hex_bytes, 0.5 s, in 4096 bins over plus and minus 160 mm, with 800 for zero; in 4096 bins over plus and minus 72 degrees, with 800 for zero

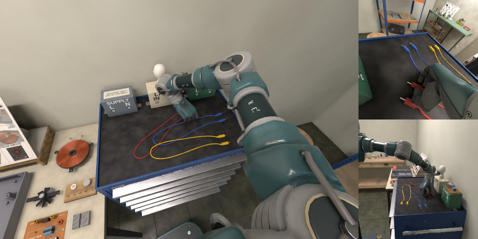R 53 609 506, 11 96 26, 75 9 -65, 7, tips 18 31 106, 18 63 108, 6 44 74, -10 40 66, -22 39 59. Base. Head -25 52. Camera 1567, 0 79 62, 100 0 0

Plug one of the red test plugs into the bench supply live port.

8098198037D58037F4EDA8008008008017ED7FE800800800800800800800800800800800800800800
